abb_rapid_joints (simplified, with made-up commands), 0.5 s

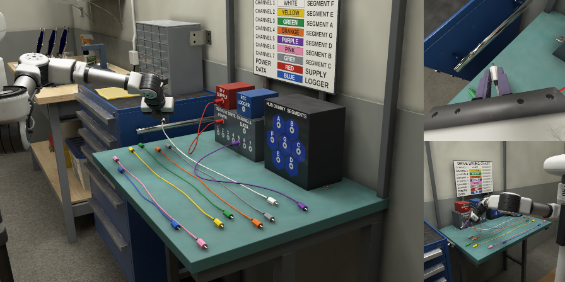R joints -92 107 100 104 122 75 -94, 662 478 104, 21 68 -70, 96 -29 0, 14. Torso joints 603. Base. Camera 569 -1188 563, 15 94 -32, 98 -17 -4
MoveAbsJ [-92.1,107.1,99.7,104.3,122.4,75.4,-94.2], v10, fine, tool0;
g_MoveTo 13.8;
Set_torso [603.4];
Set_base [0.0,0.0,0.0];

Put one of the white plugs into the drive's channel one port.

MoveAbsJ [-100.1,107.0,97.7,112.6,122.5,60.1,-78.8], v80, fine, tool0;
g_MoveTo 0.0;
Set_torso [604.3];
Set_base [0.1,0.0,0.0];
